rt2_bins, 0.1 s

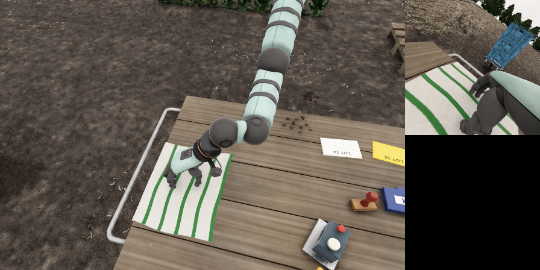R 667 -228 914, 10 2 -99, 21 -98 0, 56, tips 15 12 124, 24 82 126, 5 83 125, -14 83 122, -36 83 110. Camera 1002 -68 1606, -60 -17 -78, -24 97 -3

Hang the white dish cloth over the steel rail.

0 129 142 127 128 128 128 106 128 128 128 128 128 128 128 128 128 128 128 128 128 128 128
